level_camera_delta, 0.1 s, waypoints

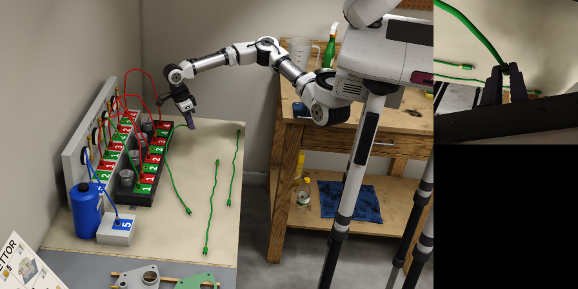R -49 974 1611, 30 95 2, -35 9 93, 12. Base. Camera 1087, 3 55 84, 100 -5 0

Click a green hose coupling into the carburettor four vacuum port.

R479492508503519520488 B500500500
